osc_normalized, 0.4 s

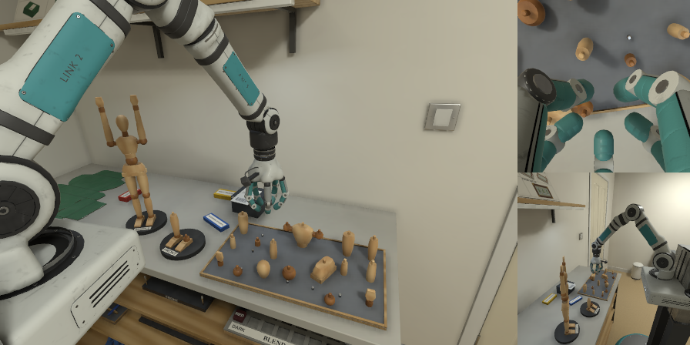R 544 -226 177, -1 -1 -100, 94 33 -1, 38, tips 0 -27 147, 26 -8 147, 16 22 147, -16 22 146, -26 -8 146. Camera -141 -408 600, 88 26 -41, 26 -96 -4

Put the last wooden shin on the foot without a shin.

[0.000, 0.000, -0.229, 0.000, 0.000, 0.000, 0.53, 0.000, 0.000, 0.000, 0.000, 0.000, 0.000, 0.000, 0.000, 0.000, 0.000, 0.000, 0.000, 0.000, 0.000, 0.000]
